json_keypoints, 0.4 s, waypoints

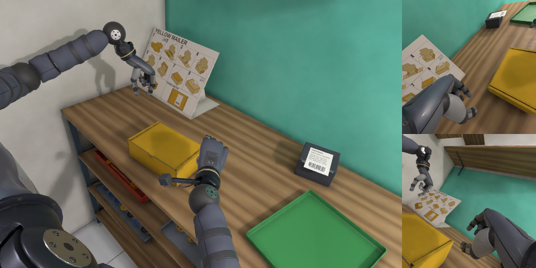R 563 -30 959, 56 55 -62, 58 27 77, 16, tips 15 25 124, 15 69 125, 6 43 74, -10 40 66, -22 39 59. L 595 323 990, -23 -9 -97, -89 41 17, 13, tips 15 -27 125, 15 -66 126, 6 -44 74, -10 -41 66, -22 -39 60. Base. Camera 88 -434 1501, 59 53 -61, 70 -71 6
{"right": {"points": [495.5, -96.4, 1033.0, 552.8, -35.4, 945.2, 573.7, -25.6, 973.1], "thumb": [14.8, 24.8, 124.5], "index": [14.9, 68.9, 125.4], "middle": [6.3, 43.2, 74.1], "ring": [-10.2, 40.3, 65.6], "little": [-21.7, 39.3, 59.3]}, "left": {"points": [622.7, 333.8, 1106.2, 580.3, 330.1, 992.7, 610.1, 316.4, 986.9], "thumb": [14.7, -26.7, 124.6], "index": [15.4, -66.2, 125.5], "middle": [6.3, -43.7, 74.3], "ring": [-9.7, -40.5, 65.9], "little": [-21.5, -39.2, 59.6]}, "base": [0.0, 0.0, 0.000]}

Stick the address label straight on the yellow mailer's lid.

{"right": {"points": [545.8, -215.6, 1021.6, 621.5, -170.9, 938.0, 641.3, -163.8, 967.5], "thumb": [15.4, 25.0, 124.5], "index": [15.3, 67.8, 125.3], "middle": [6.1, 43.4, 74.4], "ring": [-10.2, 40.4, 65.4], "little": [-21.2, 39.1, 59.3]}, "left": {"points": [623.6, 334.1, 1105.4, 581.0, 330.4, 992.0, 610.9, 316.7, 986.2], "thumb": [14.8, -26.4, 124.6], "index": [15.3, -66.5, 125.6], "middle": [6.3, -43.7, 73.9], "ring": [-9.7, -40.6, 66.0], "little": [-21.3, -39.2, 59.7]}}
